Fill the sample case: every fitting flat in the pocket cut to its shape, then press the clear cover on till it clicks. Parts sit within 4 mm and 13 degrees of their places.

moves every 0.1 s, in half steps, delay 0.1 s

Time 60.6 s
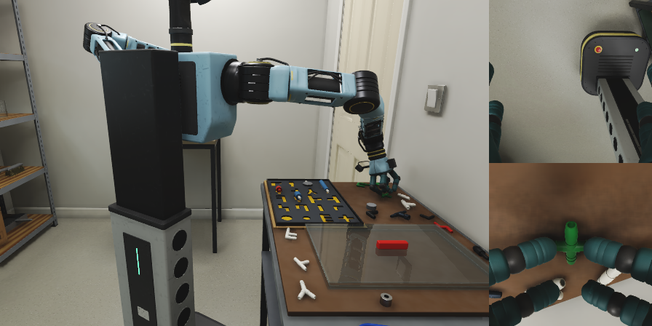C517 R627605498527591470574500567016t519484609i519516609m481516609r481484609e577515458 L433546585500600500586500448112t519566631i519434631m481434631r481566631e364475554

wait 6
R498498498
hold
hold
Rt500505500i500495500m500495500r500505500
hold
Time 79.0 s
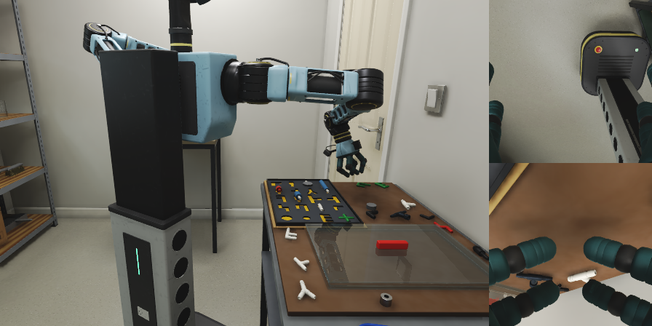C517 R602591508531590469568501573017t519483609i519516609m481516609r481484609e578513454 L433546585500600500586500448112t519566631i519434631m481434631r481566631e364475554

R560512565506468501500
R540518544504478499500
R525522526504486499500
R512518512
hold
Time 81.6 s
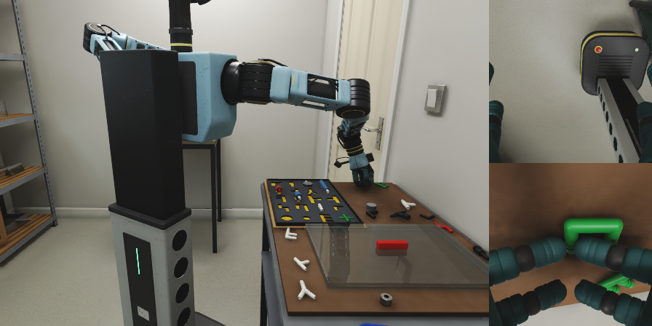C517 R618605520535591480550500587003t519490609i519510609m481510609r481490609e576520466 L433546585500600500586500448112t519566631i519434631m481434631r481566631e364475554

Rt500501500i500499500m500497500r500503500
Rt500501498i500497497m500499498r500502498
Rt500502497i500496496m500498497r500503497
Rt500504498i500495497m500496497r500504497
R500496498t500504498i500494497r500504497
R500492498i500494496m500495497r500504497
R500486498
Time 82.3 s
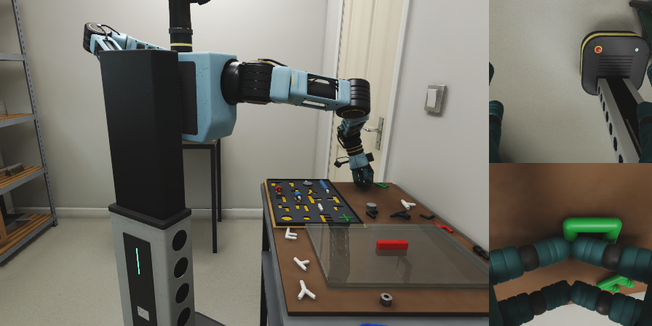C517 R617605520535591480550500587000t519493609i519508610m481506608r481494608e576520466 L433546585500600500586500448112t519566631i519434631m481434631r481566631e364475554

R498478498t500503498i500495497m500498499r500502498
R495468497
R493458493500504500500
R479448483500510500500
R462440468500520500500
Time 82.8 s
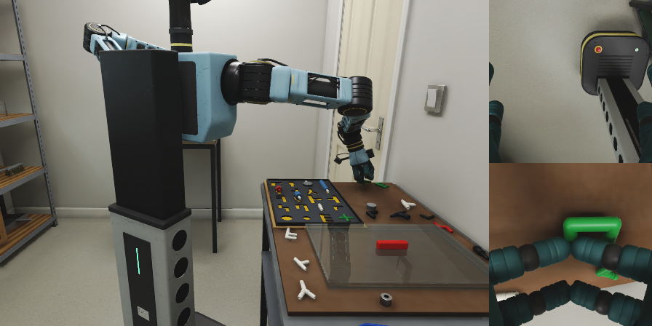C517 R617601520535591480550500587000t519493609i519508610m481506608r481494608e576518464 L433546585500600500586500448112t519566631i519434631m481434631r481566631e364475554

R434446446500532500500i500495496m500497498r500503498
R409456429500544500500i500494496r500504498
R387474412498552500500t500504497i500493495m500496497r500505497e503486437
R374486402498558500500i500492494m500495496r500506496e501488435
R367496397498560502500t500505496m500494496
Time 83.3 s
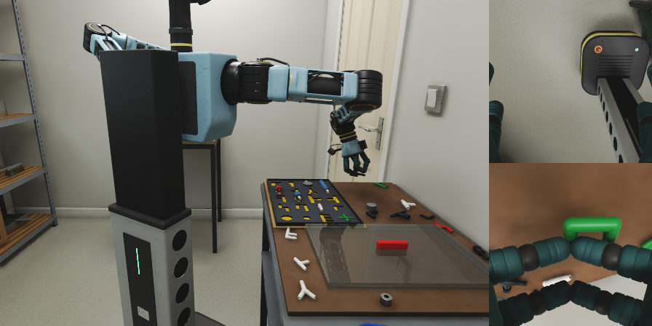C517 R604591509530591473567499574000t519493609i519508610m481506608r481494608e578513453 L433546585500600500586500448112t519566631i519434631m481434631r481566631e364474554

R362500396498562502500t500506496i500491493m500494495r500506495
R360500396498560502500
R360500394498560502500
R358498395498558502500m500494496
R358498397498556502500
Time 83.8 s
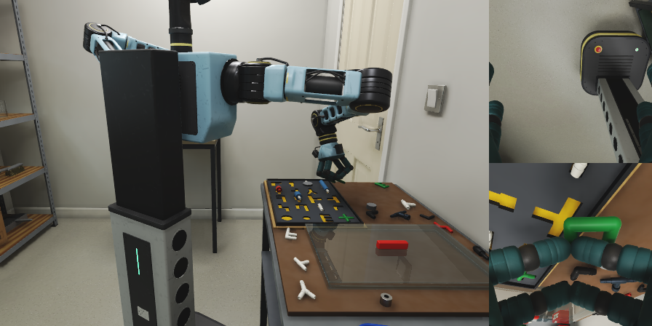C517 R576591489517592464591499541000t519493609i519508610m481506608r481494608e576513438 L433546585500600500586500448112t519566631i519434631m481434631r481566631e365475554

R366500403498550502500
R375504410498546502500
R398518426498538502500
R421532443498530502500
R449538462
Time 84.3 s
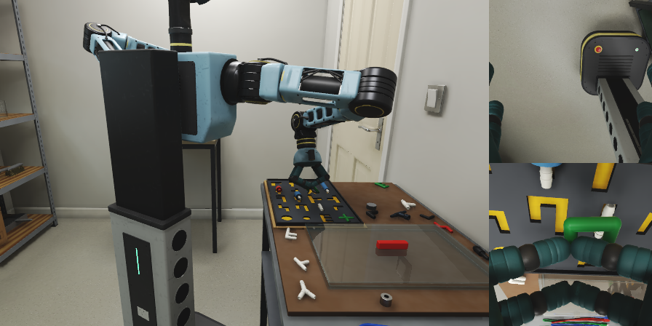C517 R550591471504592460600499509000t519493609i519508610m481506608r481494608e572513426 L433546585500600500586500448112t519566631i519434631m481434631r481566631e365474554

R470536479498510502500
R486524490
Rt500504497i500493494m500496497r500504497
Rt500503498i500495496m500498499r500502499
hold
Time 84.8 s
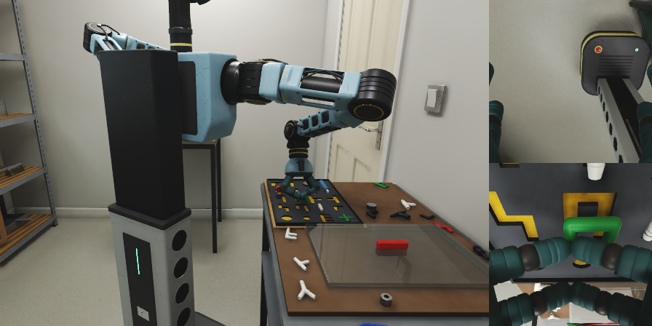C517 R543597466500591459600500500000t519493609i519508610m481506608r481494608e572515426 L433546586500600500586500448112t519566631i519434631m481434631r481566631e365474554

R498500498
hold
R500502498498500500500
R500506498492500499500
R500512498487500498500
R500516498484498499500
R500518498486498500500
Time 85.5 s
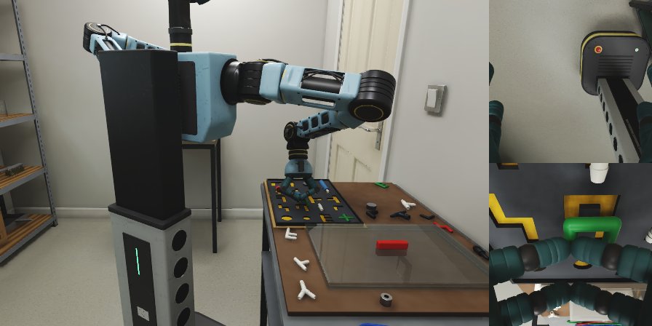C517 R543598466500590457600500500000t519493609i519508610m481506608r481494609e573515428 L433546585500600500586500448112t519566631i519434631m481434631r481566631e365474554

R500518498
R500514500496500501500
R500510500e503500520
R498506500
hold
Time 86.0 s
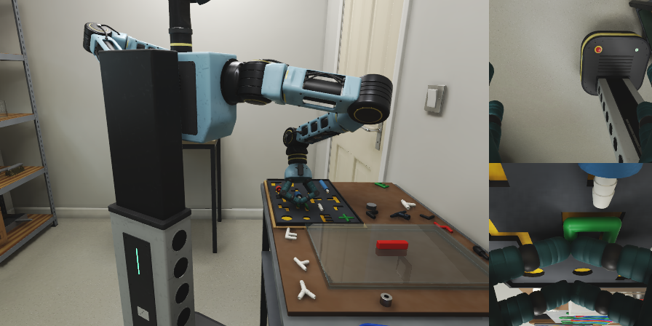C517 R543602466500587450600500501000t519493609i519508610m481506608r481494609e575517434 L433546585500600500586500448112t519566631i519434631m481434631r481566631e365474554

hold
hold
hold
R500500500t500502499i500496497m500498499r500502499
R500502500t500501500i500499499m500499500r500501500
Rt500499500i500501500m500501500r500499500
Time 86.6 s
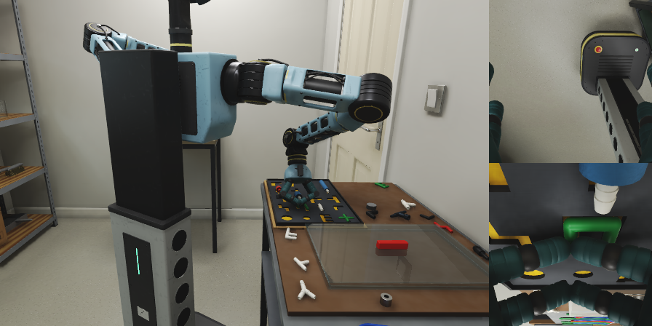C517 R543602466500587450600500501000t519493609i519508610m481506608r481494609e575517435 L433546585500600500586500448112t519566631i519434631m481434631r481566631e365475554

R500498498t500497500i500504500m500503500r500497500
R500494498t500494500i500506500m500506500r500494500
R500490498t500492500i500508500m500509500r500491500
R498484498
R500476498
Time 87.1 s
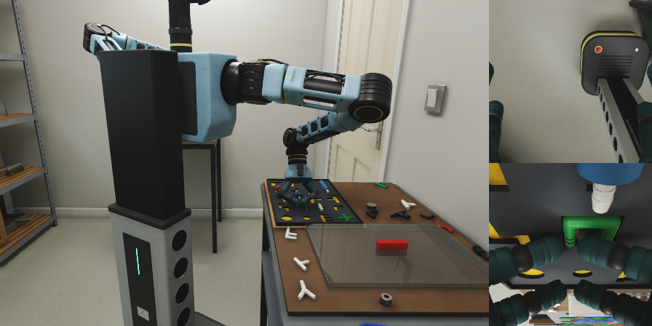C517 R543602466500587451600500501010t519487610i519513610m481512609r481488609e575517435 L433546585500600500586500448112t519566631i519434631m481434631r481566631e365475554

R506462497500506500500i500501499
R516450497500514500500
R537450494500532500500
R562456493498552500500
R588472491498572500500
